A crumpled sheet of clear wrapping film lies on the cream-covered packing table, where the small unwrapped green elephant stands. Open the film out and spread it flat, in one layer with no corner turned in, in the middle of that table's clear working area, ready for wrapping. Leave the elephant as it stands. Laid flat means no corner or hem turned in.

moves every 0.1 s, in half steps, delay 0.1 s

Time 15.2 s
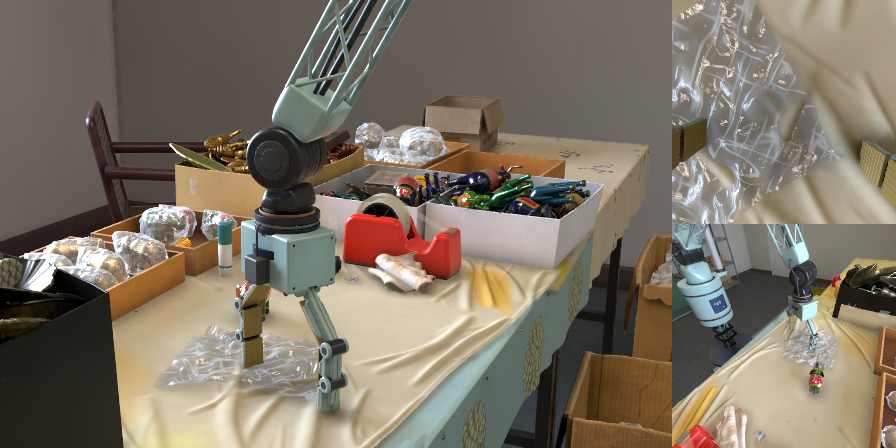C515 R488643558500600500561500421175e550462530

R492446510
R479442529500500500460
R465456547500500500467
R455476557500500498460
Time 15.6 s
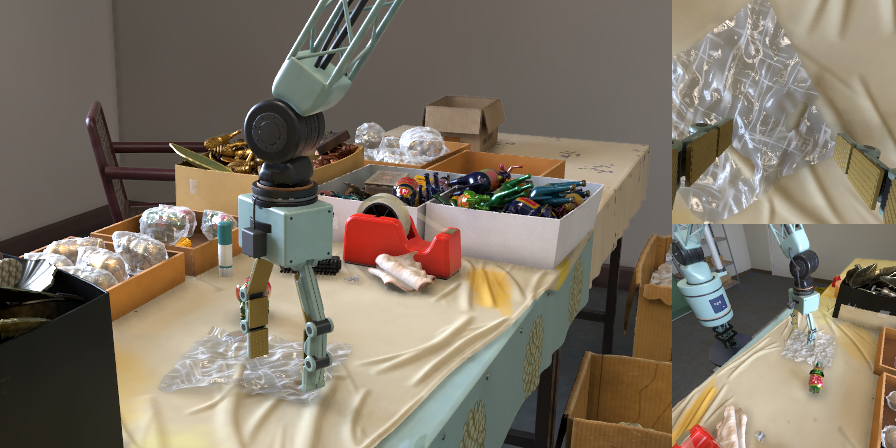C515 R485632561499600501561501421119e554456529

R450492565500500498473
R446500569500500500500
R448500569
R448502567
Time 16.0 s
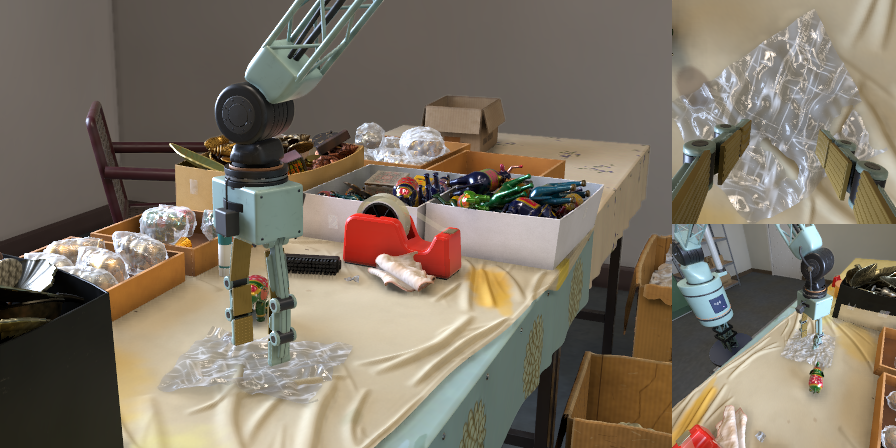C515 R475630575501600500561499421085e552463535

R453508559
R461514553
R473524535
R486530516
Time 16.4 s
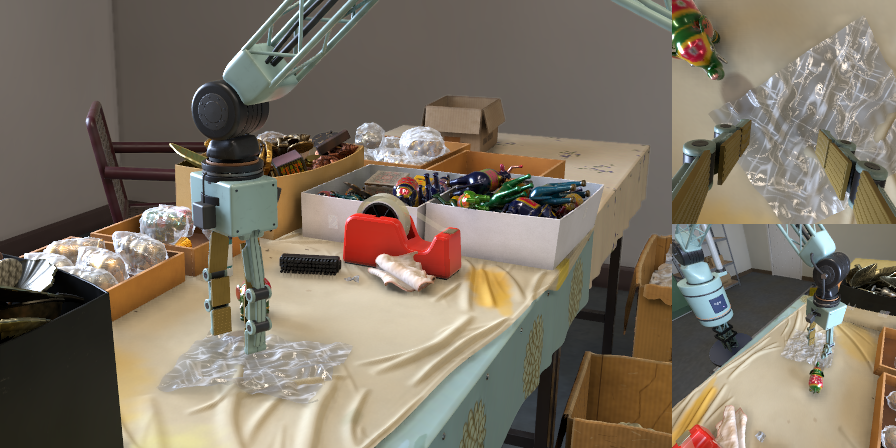C515 R466632586501600499561499421085e548474542

R496530502
R502526498502500502525
R500518500502500502500
R498512504502500502540
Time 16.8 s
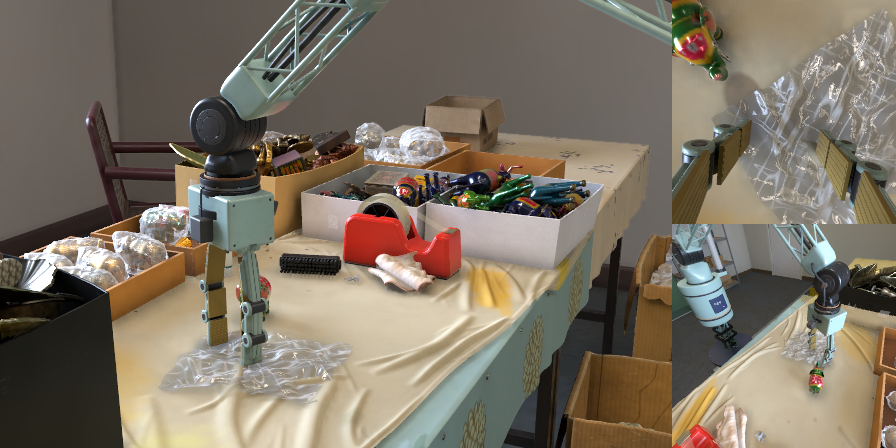C515 R465637587500600500561500421087e546479543

R494512506500500500535
R494510508500500500539
R494512508
R496510506500500502529
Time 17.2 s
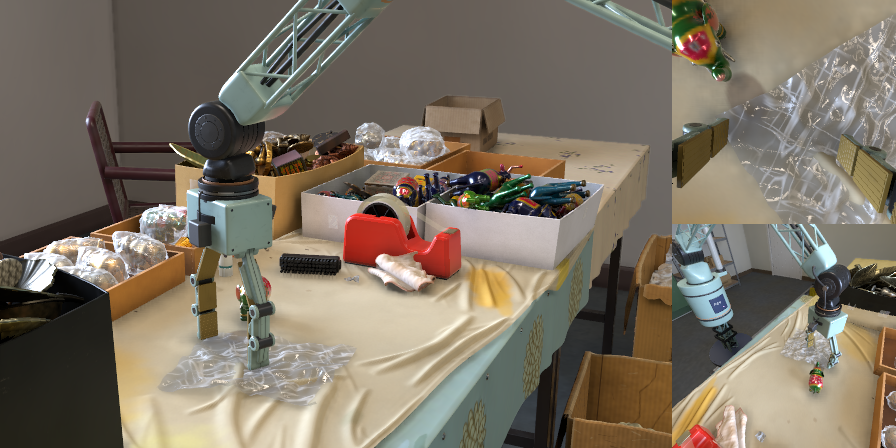C515 R464639589500600500561500421143e546481544

R494512506
R494512508500500500520
R494516508
R494516508
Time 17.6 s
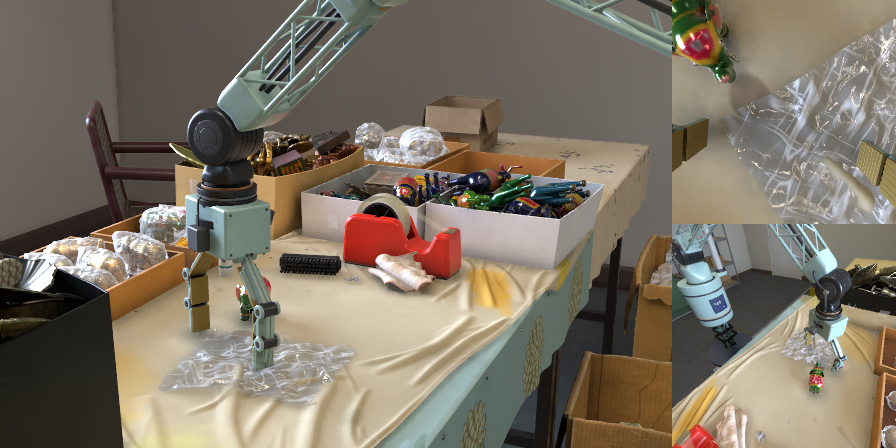C515 R463641590500600500561500421176e545483545

R496512504
hold
hold
hold
hold
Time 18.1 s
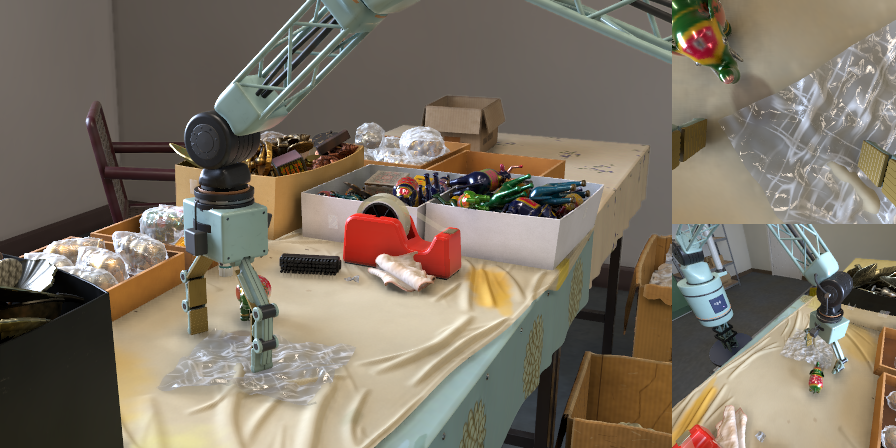C515 R463643591500600499561499421176e544486546

R500504502
R500486502
R500462500
R506430494
R514410488
R529404477
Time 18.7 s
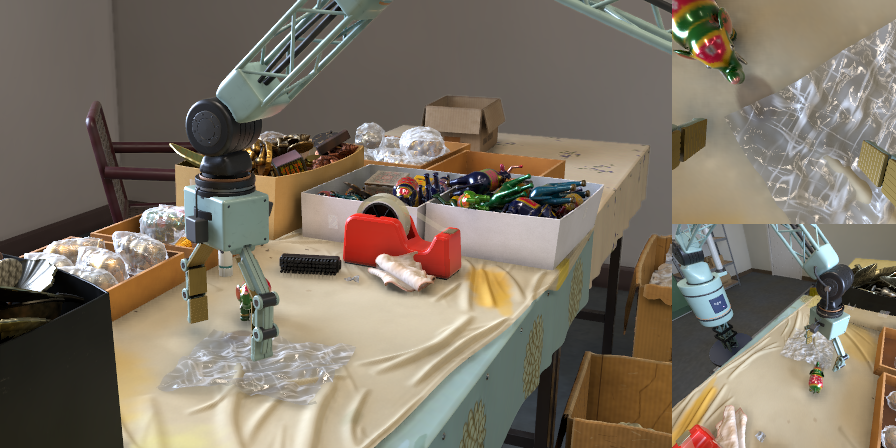C515 R463636590499600500561500421176e546480544

R541408471
R547410465
R547412463
R547412463
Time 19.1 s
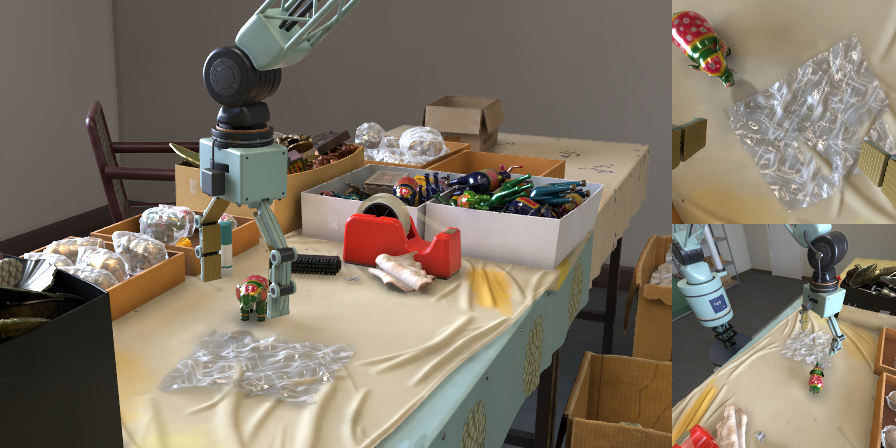C515 R470616585498600501561502421176e555461539

R545416465
R537432471
R527452477
R516476488
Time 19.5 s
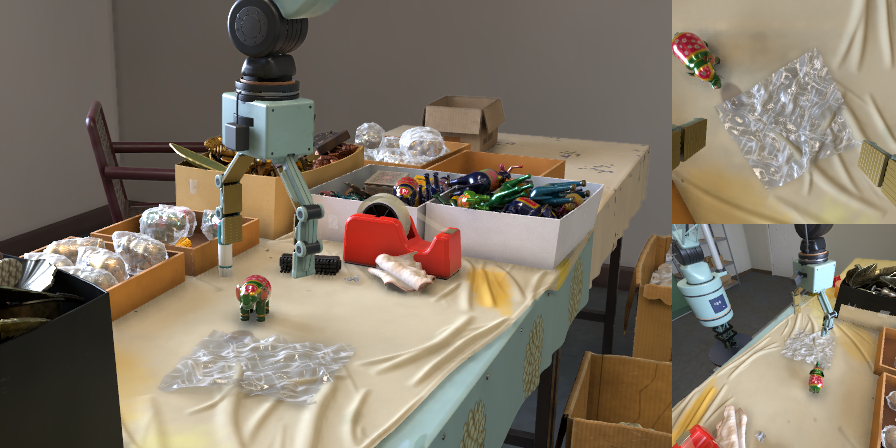C515 R479599578498600501561503421176e565445532

hold
hold
R498502500
hold
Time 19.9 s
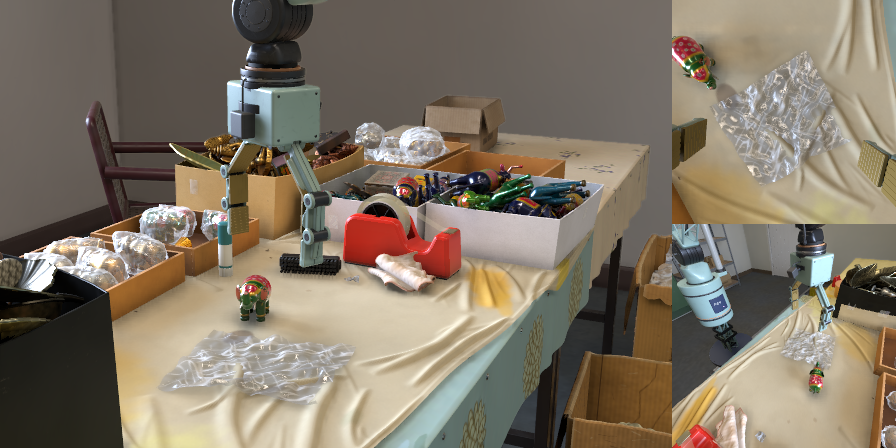C515 R481596577499600500561501421176e566442531

hold
hold
hold
hold
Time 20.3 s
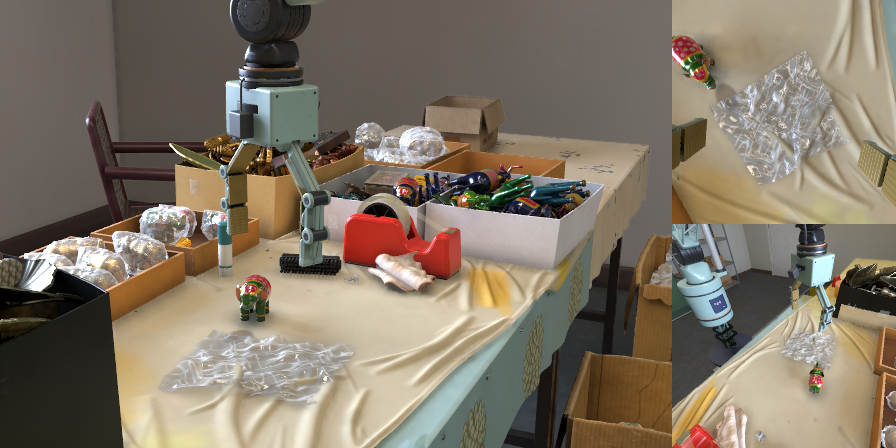C515 R481596576500600500561500421176e566443531

hold
hold
hold
hold
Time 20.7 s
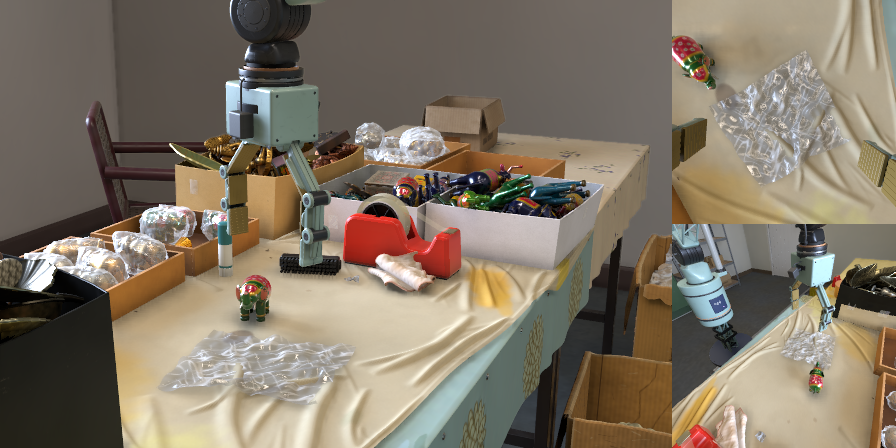C515 R481596576500600500561500421176e566443531

hold
hold
hold
hold
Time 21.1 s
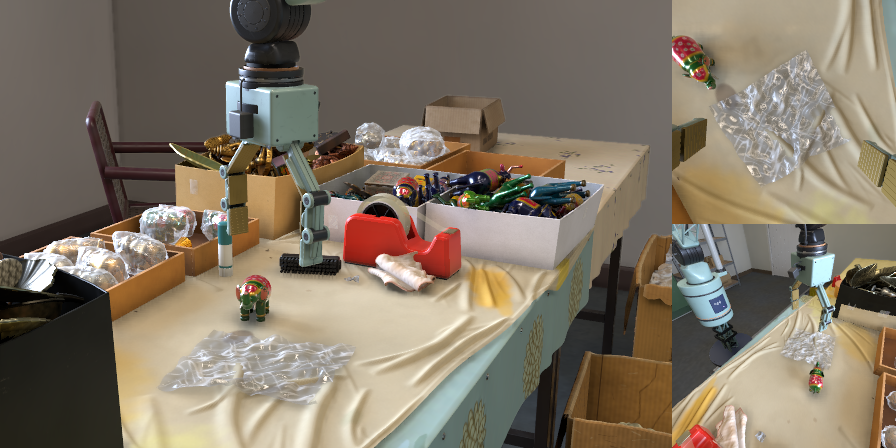C515 R481596576500600500561500421176e566443531

done
